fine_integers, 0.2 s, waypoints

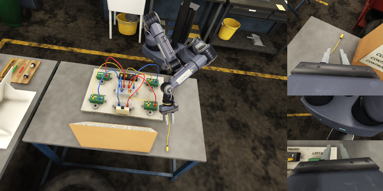R 297 81 131, -52 -31 -80, -51 86 0, 28. L 684 298 111, 41 47 -78, 75 -67 -1, 28. Base. Camera 1251 318 1108, -53 -21 -82, -50 86 10
29669,8094,13099,6667,-24152,2231,2839,68434,29788,11071,-24946,-11132,-8692,2839,0,0,0

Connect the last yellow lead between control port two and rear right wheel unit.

30734,10756,10617,6103,-23670,2267,2839,72412,31902,9953,-25713,-9329,-9779,2839,-41,18,7
